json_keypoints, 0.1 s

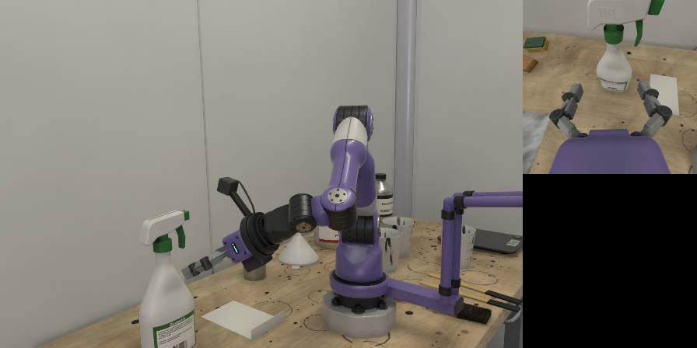R 322 -106 1099, 21 -84 -50, -97 -24 0, 82. Camera 784 449 1372, -73 -66 -17, -67 75 -3
{"arm": {"points": [297.0, -5.2, 1158.9, 371.2, -94.3, 1099.3, 272.1, -118.4, 1099.2]}}

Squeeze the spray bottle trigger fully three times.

{"arm": {"points": [295.6, 0.8, 1157.9, 371.2, -87.0, 1098.0, 272.5, -113.0, 1098.5]}}
